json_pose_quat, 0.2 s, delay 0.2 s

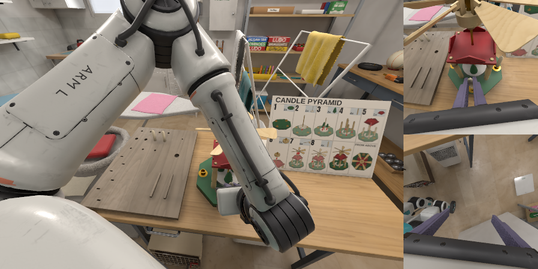R 222 -458 133, 0 0 -100, 1 -100 0, 128. L 402 99 100, 51 38 -77, 60 -80 0, 12. Base. Head 31 39. Camera 143 45 511, 66 40 -63, 52 -85 0
{"right": {"position": [0.222, -0.458, 0.133], "rotation": [0.002, -1.000, -0.005, -0.001], "gripper": 0.128}, "left": {"position": [0.402, 0.099, 0.100], "rotation": [0.107, -0.891, -0.300, -0.323], "gripper": 0.012}, "base": [0.000, 0.000, 0.000], "head": [0.547, 0.680]}

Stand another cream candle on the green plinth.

{"left": {"position": [0.402, 0.099, 0.093], "rotation": [0.108, -0.890, -0.300, -0.327], "gripper": 0.000}, "head": [0.545, 0.680]}
